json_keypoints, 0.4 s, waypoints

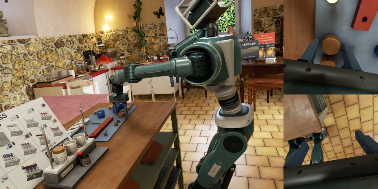R 349 -330 982, 0 0 -100, 0 -100 0, 110. L 587 49 894, 0 0 -100, 99 12 0, 55. Base. Camera -178 1201 1341, 45 -86 -25, -89 -43 -13
{"right": {"points": [349.4, -329.6, 1102.0, 349.3, -264.6, 982.0, 349.5, -394.6, 981.9]}, "left": {"points": [586.5, 49.5, 1013.8, 623.6, 53.8, 893.7, 549.5, 44.9, 893.8]}, "base": [0.0, 0.0, 0.000]}

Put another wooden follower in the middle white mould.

{"right": {"points": [349.4, -329.6, 1102.0, 349.3, -264.5, 982.0, 349.4, -394.5, 982.0]}, "left": {"points": [586.5, 48.4, 1014.2, 613.7, 52.9, 894.3, 559.8, 46.3, 894.1]}, "base": [-0.1, 0.0, 0.000]}
